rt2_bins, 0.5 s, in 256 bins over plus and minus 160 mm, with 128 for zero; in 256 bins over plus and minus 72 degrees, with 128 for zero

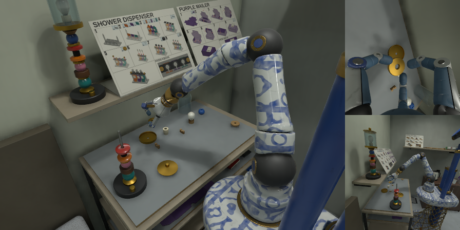R 618 26 184, 63 17 -76, 60 -73 33, 37, tips 0 -32 133, 16 10 129, -24 16 132. Base. Camera -98 485 734, 65 -54 -54, -66 -75 -5

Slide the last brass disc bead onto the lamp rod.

0 79 206 187 128 129 167 217 128 128 128 128 128 128 128 128 128 128 128 128
